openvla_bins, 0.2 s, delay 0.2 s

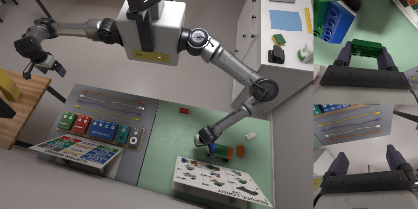R -526 -169 867, 7 43 90, -97 -18 16, 94. L 272 228 1020, 7 43 90, -99 16 0, 62. Camera 1110, -7 -42 -90

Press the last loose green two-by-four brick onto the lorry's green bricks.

128 128 128 128 128 128 255 155 127 112 130 139 151 142
